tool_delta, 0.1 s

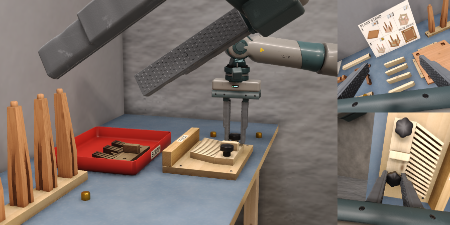R 185 341 1281, 0 100 0, -96 0 29, 32. L -49 46 402, -80 55 25, 44 24 86, 128. Base. Camera 397, 0 20 98, 100 0 0

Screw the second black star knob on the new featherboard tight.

R498499500500500578468 L500500500500500500500 B500500500
